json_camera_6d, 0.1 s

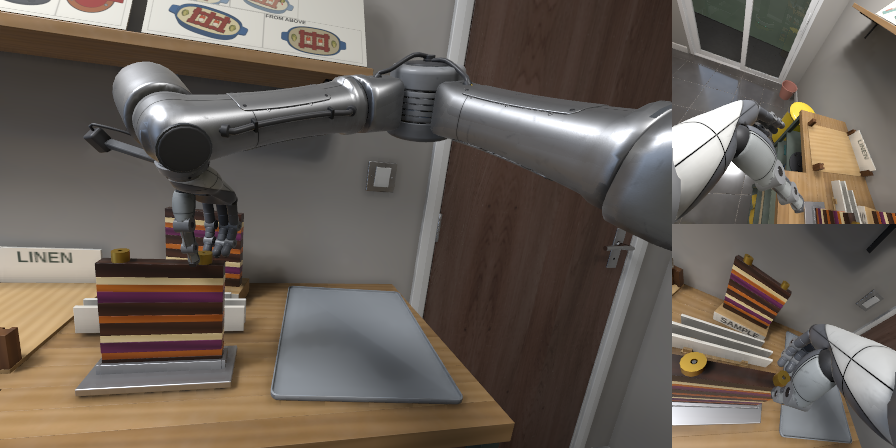R -212 44 506, -9 97 21, 19 -19 96, 33, tips 15 28 134, 25 78 135, 7 77 135, -11 73 131. L -370 -53 155, -18 39 90, 89 -33 31, 104, tips 9 10 133, 25 -112 135, 7 -113 135, -11 -113 131. Base. Camera 386, 9 -97 -21
{"right": {"position": [-0.212, 0.044, 0.506], "rotation": [-0.977, -0.130, 0.172, 0.195, -0.194, 0.962], "gripper": 0.033, "thumb": [0.015, 0.028, 0.134], "index": [0.025, 0.078, 0.135], "middle": [0.007, 0.077, 0.135], "ring": [-0.011, 0.073, 0.131]}, "left": {"position": [-0.370, -0.053, 0.155], "rotation": [-0.420, -0.860, 0.289, 0.890, -0.329, 0.314], "gripper": 0.104, "thumb": [0.009, 0.010, 0.133], "index": [0.025, -0.112, 0.135], "middle": [0.007, -0.113, 0.135], "ring": [-0.011, -0.113, 0.131]}, "base": [0.000, 0.000, 0.000]}

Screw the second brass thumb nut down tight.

{"right": {"position": [-0.212, 0.045, 0.506], "rotation": [-0.991, -0.109, 0.079, 0.100, -0.205, 0.974], "gripper": 0.028, "thumb": [0.015, 0.029, 0.134], "index": [0.024, 0.073, 0.135], "middle": [0.007, 0.073, 0.135], "ring": [-0.011, 0.073, 0.131]}, "left": {"position": [-0.370, -0.053, 0.155], "rotation": [-0.419, -0.861, 0.288, 0.891, -0.329, 0.315], "gripper": 0.104, "thumb": [0.009, 0.010, 0.133], "index": [0.025, -0.112, 0.135], "middle": [0.007, -0.113, 0.135], "ring": [-0.011, -0.113, 0.131]}, "base": [0.000, 0.000, 0.000]}
